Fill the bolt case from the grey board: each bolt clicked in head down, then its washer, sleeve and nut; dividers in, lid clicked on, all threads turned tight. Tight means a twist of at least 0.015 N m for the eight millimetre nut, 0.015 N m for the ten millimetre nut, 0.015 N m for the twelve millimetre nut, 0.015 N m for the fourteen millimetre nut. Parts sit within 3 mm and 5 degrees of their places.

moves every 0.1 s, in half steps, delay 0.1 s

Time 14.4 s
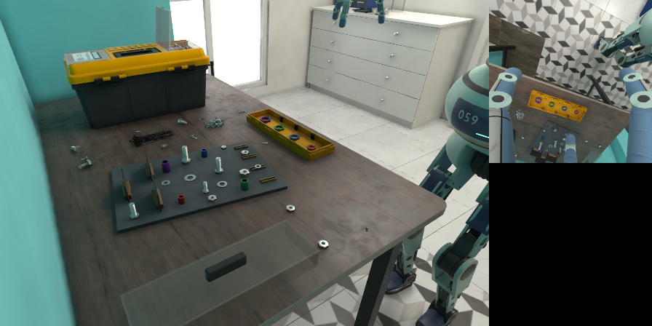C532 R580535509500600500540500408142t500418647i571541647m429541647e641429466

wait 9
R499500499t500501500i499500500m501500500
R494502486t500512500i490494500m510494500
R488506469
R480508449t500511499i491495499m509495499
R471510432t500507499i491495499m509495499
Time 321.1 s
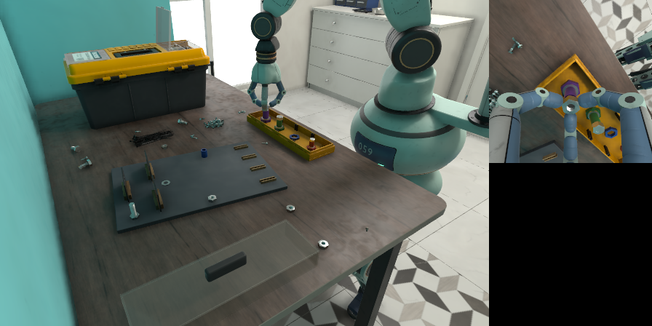C532 R515599493501600502573501432022t500480632i517510632m485509632e565468472

R500500500503610503500t500502499m504498498
R500500500503610503500t500503499i496498498m505497497
R500500500500610503500t500503498i495497497m505497496
R500502500500610503500t500504498m506496496
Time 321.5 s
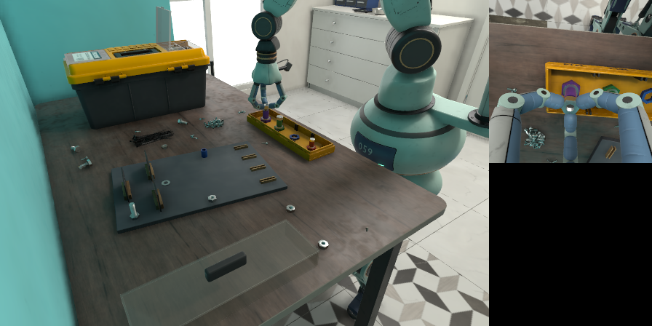C532 R515599493501600503501503400019t500482632i515508632m486508632e565468472

R500500500503610503500i495497497
R500500500503610503500
R500500500500610503500
R501500501500612503500i495498497
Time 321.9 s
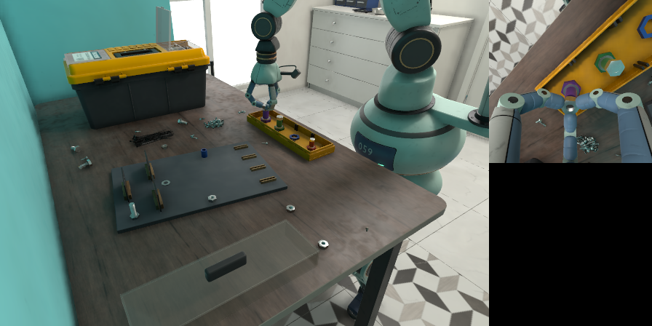C532 R515599493501600503420502440018t500482632i515508631m486508632e565468472

R500500500501610501500
R500500500503610503500
R500500500503610503500
R500500500501610504500
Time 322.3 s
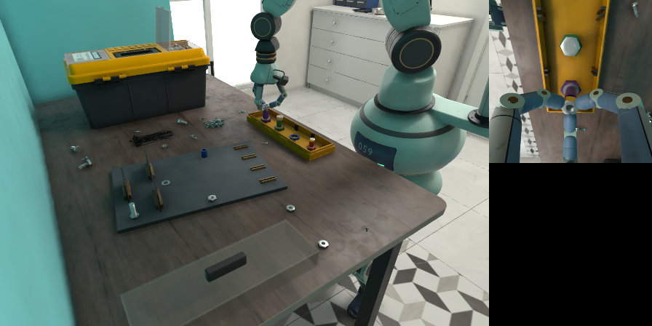C532 R515599493501600503402501518018t500482632i515508631m486508632e564468472

R500500500501610504500
R500500500501610501500
R500500500501610501500
R500500500503608503500
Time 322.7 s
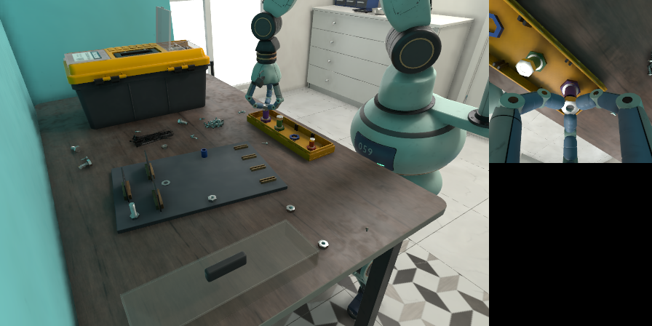C532 R515599493502600502447499585018t500482632i515508631m486508632e564468473

R500500500503610503500
R499500499501610504500
R499500499501610504500
R500500500503610503500
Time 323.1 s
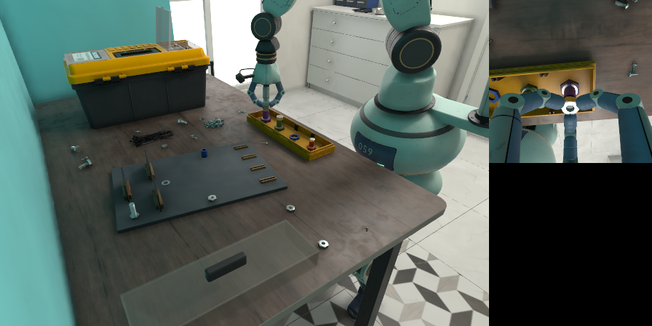C532 R515599493501600502516498599018t500483631i514509631m485508632e564468473

R500500500501610501500
R499500499501610501500
R499500499503612503500
R500500500503612503500
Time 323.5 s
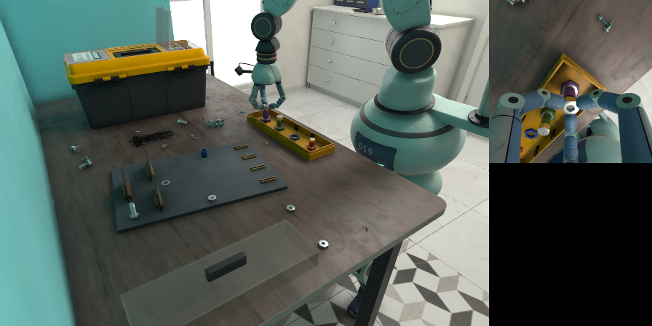C532 R515599493501600502584498555018t500483631i515509631m486508632e564468473

R500500500503602503500
R500500500501564501500
hold
Rt500502498i496498498
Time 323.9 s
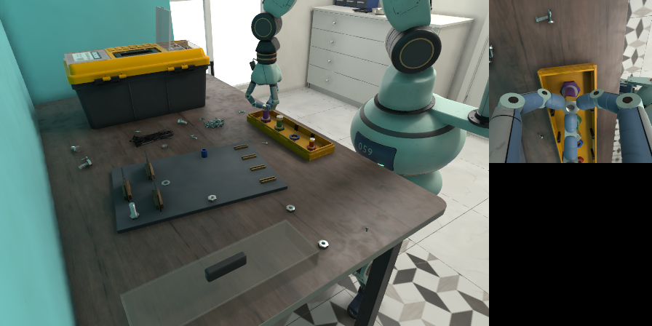C532 R515599493501600502599499489018t500483631i515509631m486508632e564468472

Rt500501499i497499499m504497497
Ri498499499m503498498
R499500501500498500500t500501500i499500500m501499500
R499500501500496500500t500499500i501500500m499501500
R500500500500496500500t500497500i503501500m497502500
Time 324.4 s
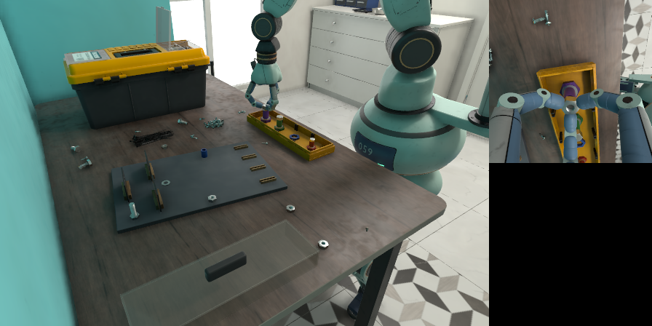C532 R515599493501600502599499488019t500482631i515509632m485508632e564468472

R500500500500488500500t500496500i503502500
R500500500499452499500m498501500
R500500500499412499500m498501500
R500500500500394497500i501501500m498501500
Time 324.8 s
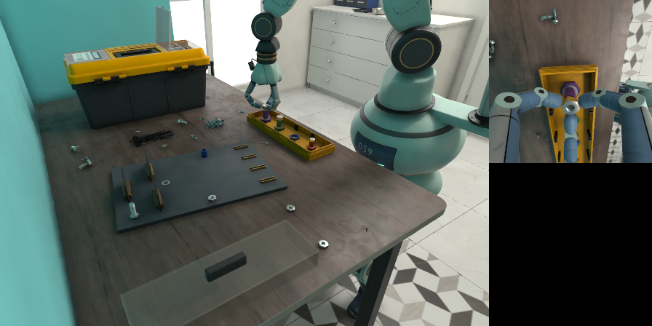C532 R515599493501600502599499515026t500478632i518511632m483510632e564468472

R500500500499392496500i501500500
R500502500497390497500t500499501
R500500500497390497500
R500500500499390499500
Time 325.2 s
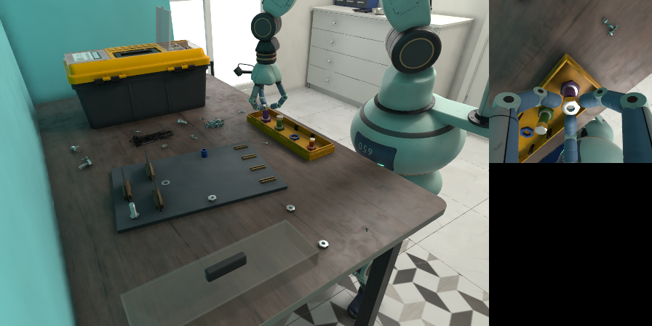C532 R515599493501600502565498576028t500478632i519511632m481511632e564468473

R499500499499390499500
R500500500499390496500
R500500500499390496500
R500500500497392497500
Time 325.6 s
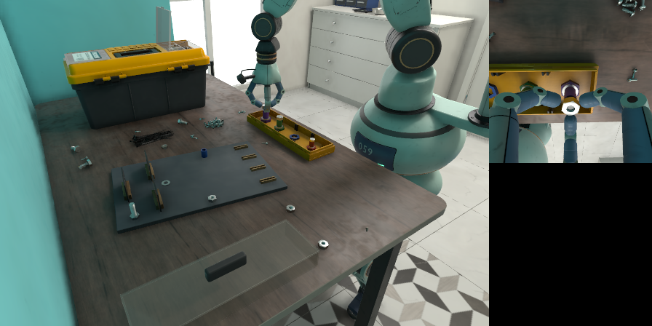C532 R515599493501600503477498597029t500477632i519511632m481511632e564468472

R500500500497390497500
R500500500499388499500
R500500500499390499500
R500500500499390496500
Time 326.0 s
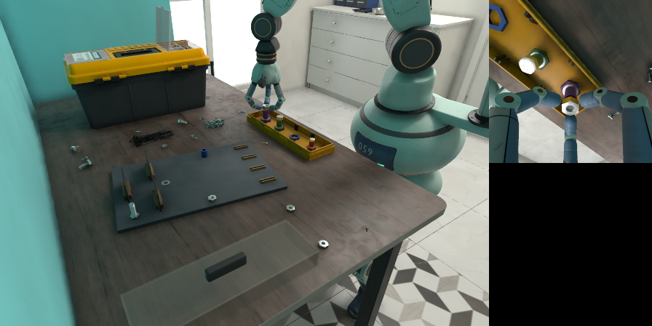C532 R515599493501600502413499549029t500477632i519511632m481511632e564468472

R500500500499390496500
R500500500499390499500
R500500500499390499500
R500500500499390496500
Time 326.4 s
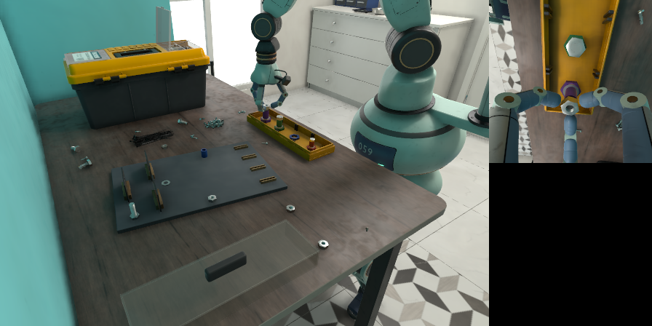C532 R515599493501600502405501469029t500477632i519511632m481511632e564468472

R500500500499390496500
R500500500499392499500
R500500500499390499500
R500500500499390496500
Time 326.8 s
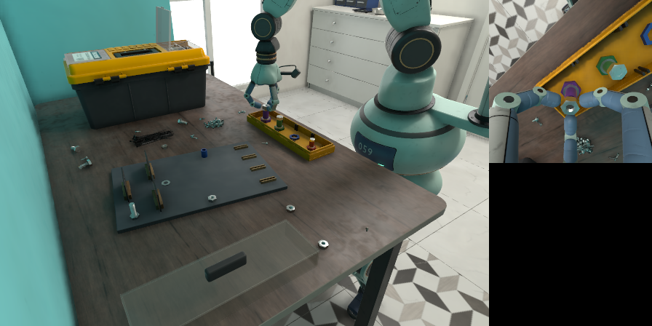C532 R515599493501600502449502414029t500477632i519511632m481511632e564468472

R500500500499390496500
R500500500499390499500
R500500500499390499500
R500500500499390499500
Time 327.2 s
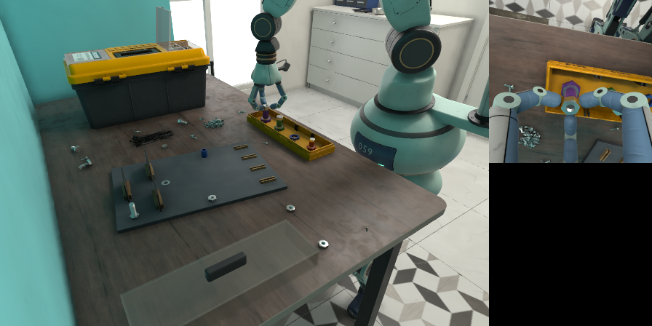C532 R515599493501600502529502404029t500477632i519511632m481511632e564468472

R500500500499398496500
R500500500500436497500
R500500500500476500500
hold
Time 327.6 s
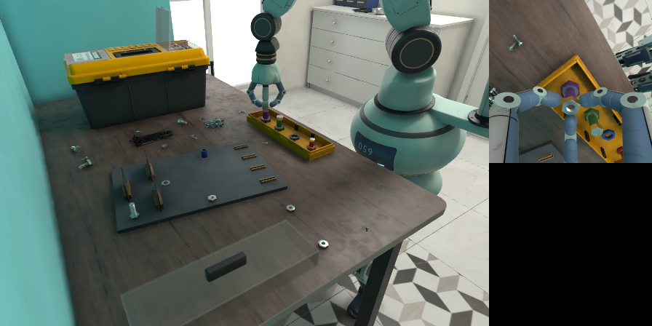C532 R515599493501600503584500445029t500477632i519511632m481511632e564468472

hold
R499500501500502500500t500505500i496498500m504498500
R500500500500504500500
R500500500500506500500t500505500
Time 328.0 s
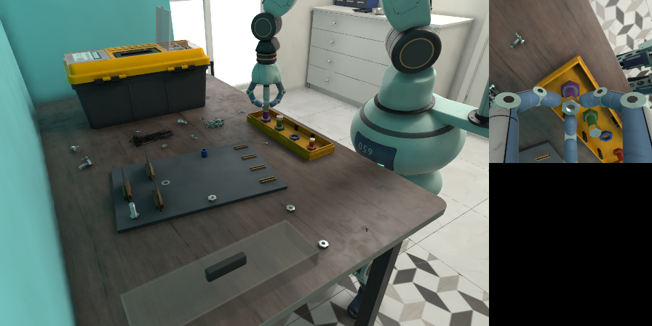C532 R515599493501600503584501445027t500478633i518511632m481511632e564468472

R500500500500512500500t500504500i501500500m504498500
R500500500501548501500t500499500i499500500m500499500
R500500500501588501500t500501498i496498498m503498498
R500500500500606503500t500503497i493496496m505497496
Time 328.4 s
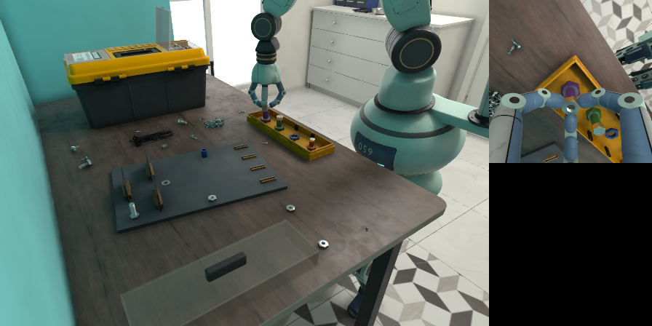C532 R515599493501600503566501425022t500481633i517510633m484509633e564468472

R500502500501610504500t500505497i493496496m507497496
R500500500503612503500
R500500500501608501500
R500500500500610503500
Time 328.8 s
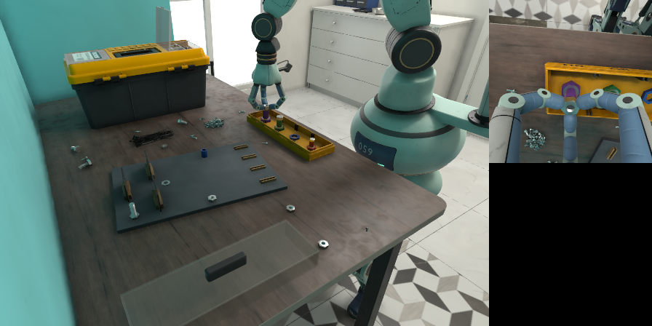C532 R515599493501600503500503400019t500483632i515509632m485508632e564468472

R500500500501610504500
R500500500503610503500
R500500500501610501500
R500500500501610501500
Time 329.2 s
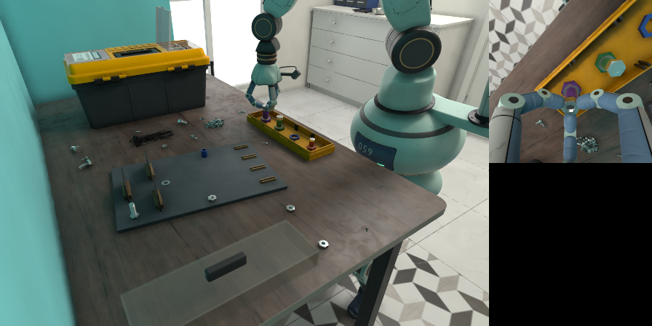C532 R515599493501600503420502440018t500483632i515509632m485508632e564468473

R500500500503612503500
R500500500501610504500
R500500500501610504500
R500500500503610503500
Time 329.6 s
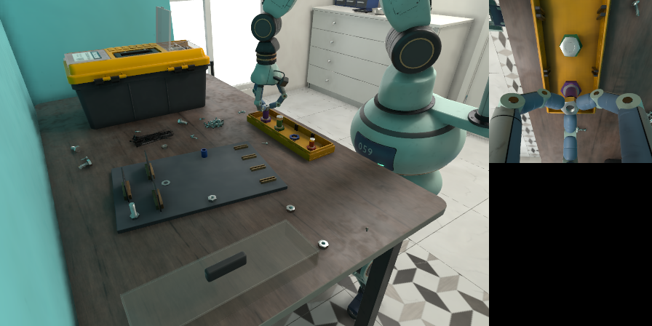C532 R515599493501600503400501508018t500483632i515509632m485508632e564468473

R500500500501610501500
R500500500500612503500t500503498i495495497
R500500500501610504500
R500500500503610503500
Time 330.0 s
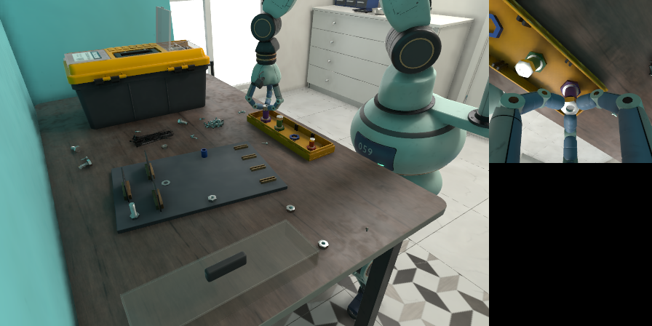C532 R515600493501600502448499585018t500483632i515509632m485508632e564468473

R499500499503610503500
R499500499503610503500
R500500500501610504500
R500500500501610504500
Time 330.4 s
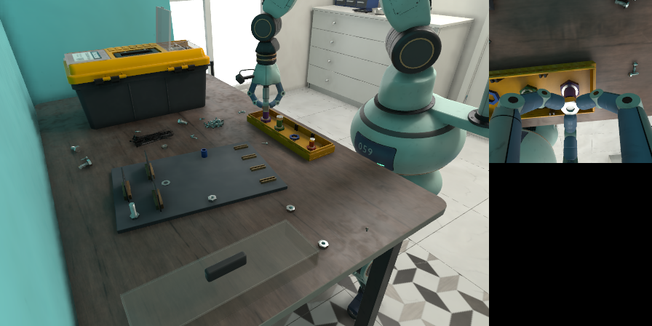C532 R515600493501600503527497596018t500483631i515509632m485508632e564468473

R499500499501610501500
R499500499501610501500
R500500500503610503500
R500500500503610503500
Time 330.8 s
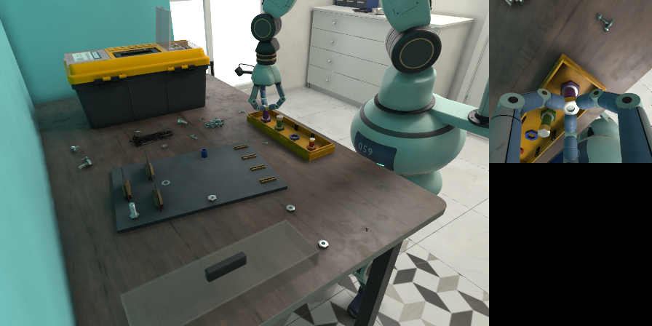C532 R515600493501600502584498554018t500483631i515509632m485509632e564468473

R499500501503602503500
R499500501501564501500
R499500499500522500500
hold
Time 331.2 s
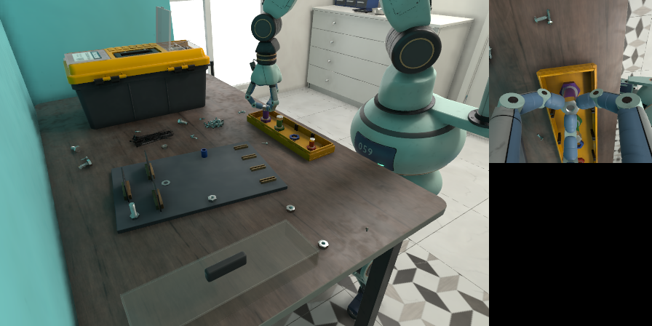C532 R515600493501600502599499487018t500483631i515508632m485509632e564468473

Rt500501500i497497497m504498497
Ri497497498m503498498
R499500501500498500500i499499499m501499499
R499500501500496500500t500499500i500501500m499501500
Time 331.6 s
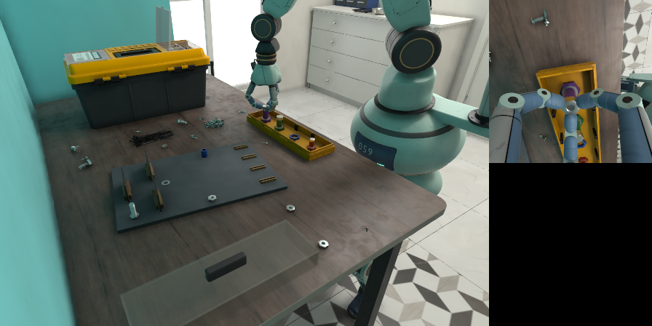C532 R515600493501600502599499486019t500482632i516508632m486509632e564468473

R500500500500496500500t500497500i502502500m497502500
R500500500500488500500t500496500i503502500m497502500
R500500500499450499500
R500500500499412499500i502501500m498501500
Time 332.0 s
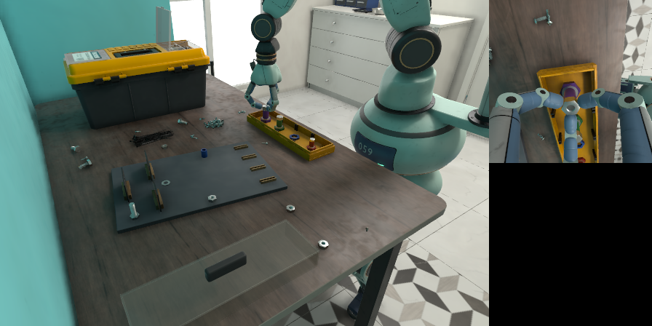C532 R515600493501600502600499496025t500479632i518510632m483510632e564468473

R500500500499394499500t500499500
R500500500497390497500
R500500500499390496500t500499501m499500501
R500500500500390497500
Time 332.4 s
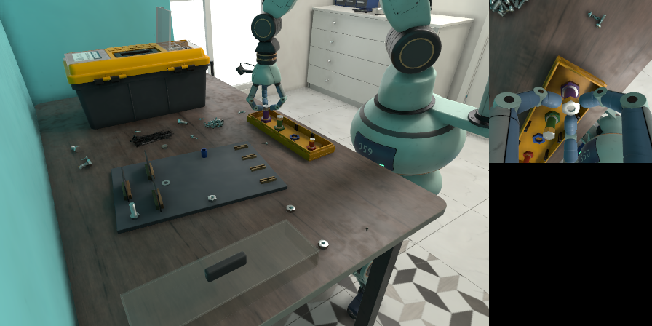C532 R515600493501600502573498568028t500478632i519511632m481511632e564468473

R500500500497390497500
R500500500497388497500i501500500
R500500500497390497500
R500500500497390497500
